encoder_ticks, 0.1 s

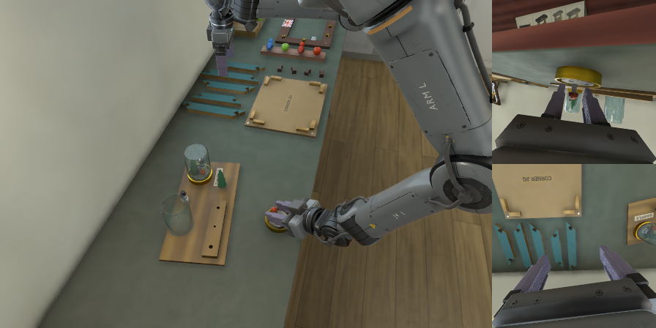R joints -23 4 -3 123 13 -100 -8, 298 -255 1047, 0 0 -100, 0 100 0, 94. L joints -44 19 -24 77 -1 29 -6, 107 149 857, 72 -47 -52, 55 84 0, 34. Torso joints 703. Base. Camera 83 683 1657, 12 -65 -75, -99 -14 -4
1790,2094,2008,3449,2200,905,1953,94,1548,2261,1778,2925,2036,2374,1984,34,703,0,0,2048

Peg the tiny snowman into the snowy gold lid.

1790,2094,2008,3448,2200,906,1953,94,1536,2266,1780,2948,2038,2362,1985,34,703,0,0,2048
